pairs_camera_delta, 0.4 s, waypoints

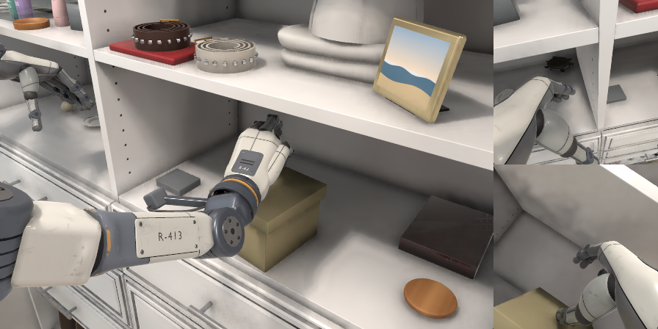R 32 -9 695, 33 7 94, 21 -98 0, 76, tips 16 3 124, 24 94 125, 6 94 125, -10 40 67, -21 40 60. L -344 -96 799, 42 88 24, -49 44 -75, 96, tips 15 12 123, 21 -106 124, 4 -106 125, -13 -107 122, -28 -104 102. Camera 481, 0 -88 -48

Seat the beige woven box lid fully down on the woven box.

R: position x=-3 y=-3 z=-5 rotation rx=-0.2 ry=+0.0 rz=+0.1 grip=+7 thumb thumb_x=-1 thumb_y=-8 thumb_z=+0 index index_x=+0 index_y=-1 index_z=+0 middle middle_x=+0 middle_y=+0 middle_z=+0 ring ring_x=+0 ring_y=+0 ring_z=-1 little little_x=-1 little_y=+0 little_z=+0 | L: position x=+0 y=+0 z=+0 rotation rx=+0.0 ry=+0.0 rz=+0.0
